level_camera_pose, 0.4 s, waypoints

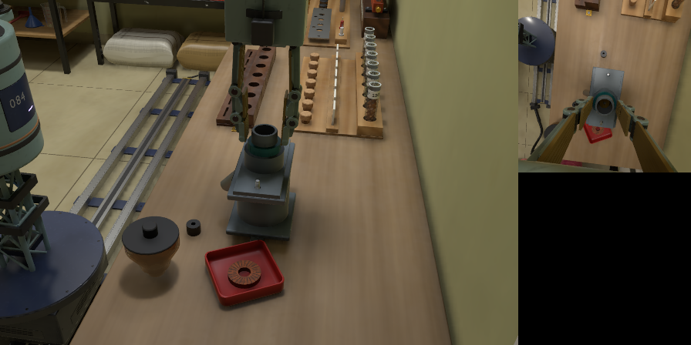R 15 439 768, 0 100 0, 99 0 -14, 60. Camera 637, 1 57 82, 100 -1 0
R504610442500600500599500486060

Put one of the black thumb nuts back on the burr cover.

R501601441500600500599500487060
